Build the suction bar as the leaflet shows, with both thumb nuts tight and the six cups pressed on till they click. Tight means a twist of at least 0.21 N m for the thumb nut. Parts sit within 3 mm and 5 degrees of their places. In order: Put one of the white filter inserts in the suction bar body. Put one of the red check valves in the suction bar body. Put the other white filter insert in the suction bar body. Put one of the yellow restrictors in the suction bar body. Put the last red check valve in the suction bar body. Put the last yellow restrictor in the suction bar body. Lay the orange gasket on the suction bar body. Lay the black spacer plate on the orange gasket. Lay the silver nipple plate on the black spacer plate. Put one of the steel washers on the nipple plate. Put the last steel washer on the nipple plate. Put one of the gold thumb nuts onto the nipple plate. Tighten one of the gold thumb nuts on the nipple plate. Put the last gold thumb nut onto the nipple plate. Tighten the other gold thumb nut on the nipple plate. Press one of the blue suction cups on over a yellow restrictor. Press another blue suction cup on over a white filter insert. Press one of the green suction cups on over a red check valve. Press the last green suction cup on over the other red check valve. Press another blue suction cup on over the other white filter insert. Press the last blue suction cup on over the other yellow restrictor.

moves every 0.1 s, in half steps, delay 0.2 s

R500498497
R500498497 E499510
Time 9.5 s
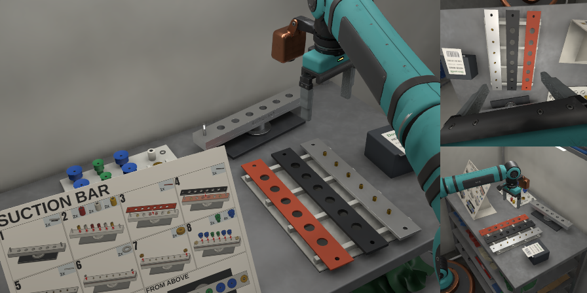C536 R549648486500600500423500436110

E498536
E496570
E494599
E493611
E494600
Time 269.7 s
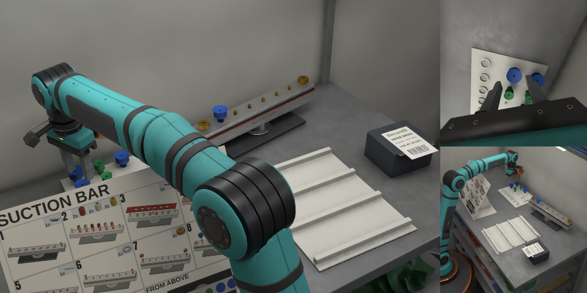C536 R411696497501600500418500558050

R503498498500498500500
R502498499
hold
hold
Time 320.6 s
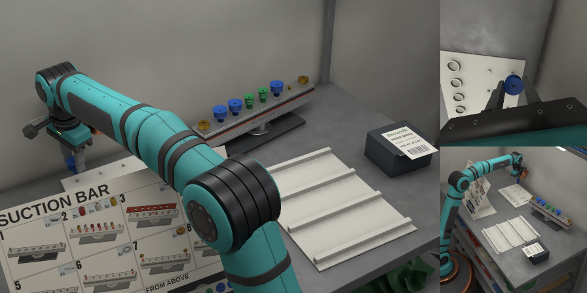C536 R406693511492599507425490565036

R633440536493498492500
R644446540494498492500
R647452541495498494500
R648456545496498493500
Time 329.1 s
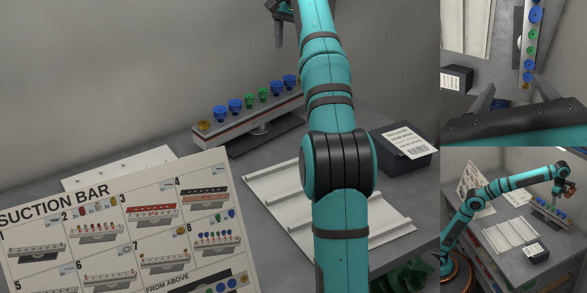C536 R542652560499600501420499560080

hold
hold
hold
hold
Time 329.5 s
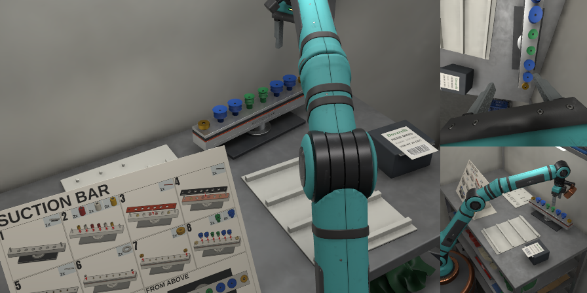C536 R542652560499600501420499560080

hold
hold
hold
hold
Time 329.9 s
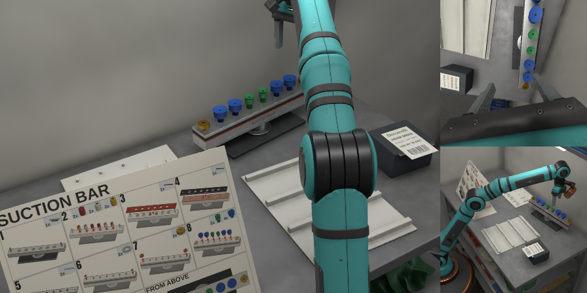C536 R542652560499600501420499560080

done
